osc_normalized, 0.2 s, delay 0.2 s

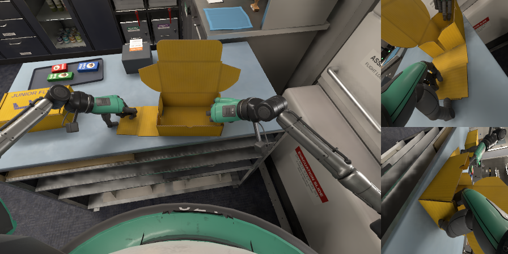R 465 -69 34, 58 2 -81, -8 100 -4, 4, tips 14 37 123, 23 56 124, 5 55 123, -10 43 54, -22 42 51. L 440 273 1, 8 -13 -99, -43 89 -15, 26, tips 17 -18 107, 16 -74 108, 6 -44 74, -10 -40 66, -21 -39 60. Base. Head 4 56. Camera 79 6 557, 54 4 -84, 7 -100 0

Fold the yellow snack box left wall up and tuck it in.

[0.000, 0.000, 0.000, 0.000, 0.000, 0.000, 1.00, 0.000, 0.000, 0.000, 0.000, 0.000, 0.000, 0.000, 0.000, 0.000, 0.000, 0.000, 0.000, 0.000, 0.000, 0.000, 0.006, -0.036, 0.101, -0.066, -0.027, -0.004, 0.76, 0.000, 0.000, 0.000, 0.000, 0.000, 0.000, 0.000, 0.000, 0.000, 0.000, 0.000, 0.000, 0.000, 0.000, 0.000, 0.000, 0.000, 0.000, 0.000, 0.000]
